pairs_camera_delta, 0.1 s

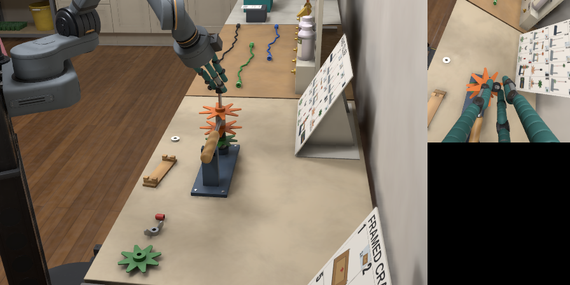R 18 -170 1535, 41 50 76, 51 -82 26, 27. Base. Camera 792, -4 -89 -46

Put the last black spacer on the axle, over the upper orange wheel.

position x=+1 y=+14 z=+9 rotation rx=-6.4 ry=-2.8 rz=+4.9 grip=-3 | base forward=+0 left=+0 turn_left=+0.0
